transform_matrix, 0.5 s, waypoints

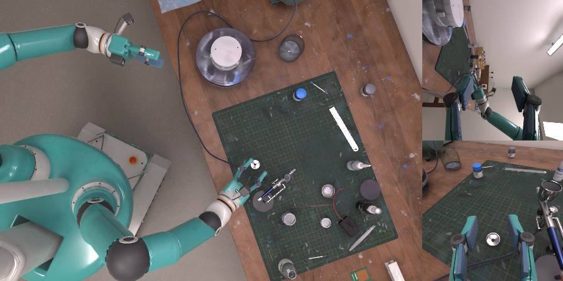R 401 -574 90, 88 -28 -39, -31 -95 -1, 46. L 560 -169 199, 14 -99 0, 0 0 100, 59. Camera 352 -440 1149, 7 3 -100, 43 -90 0
right matrix: 0.369 -0.306 0.877 0.401 -0.129 -0.952 -0.278 -0.574 0.920 -0.010 -0.391 0.090; gripper: 0.046
left matrix: 0.990 0.000 0.144 0.560 0.144 0.005 -0.990 -0.169 0.000 1.000 0.005 0.199; gripper: 0.059

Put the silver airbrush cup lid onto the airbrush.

right matrix: 0.339 -0.308 0.889 0.403 -0.109 -0.951 -0.289 -0.574 0.934 0.001 -0.356 0.054
